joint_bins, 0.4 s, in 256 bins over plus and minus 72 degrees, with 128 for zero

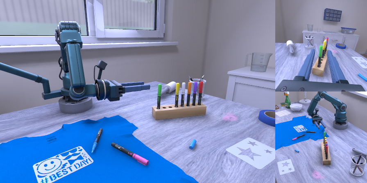R joints 15 50 102 87 89 28, 304 158 144, 21 98 -4, 98 -21 0, 36. Camera 762 -229 310, -75 59 -30, 62 79 -1

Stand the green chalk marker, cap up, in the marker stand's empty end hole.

128 128 128 128 128 128 113
